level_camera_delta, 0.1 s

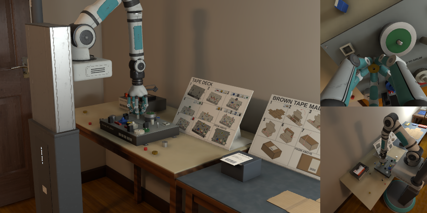R -118 594 2077, 0 100 1, -65 1 -76, 20, tips 0 -17 147, 17 -6 147, 10 15 146, -10 15 146, -17 -5 146. Base. Camera 1484, 0 26 96, 100 0 0

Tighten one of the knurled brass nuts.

R499499500500499500485t500509495i488504493m494491494r504491495l510503495 B500500500
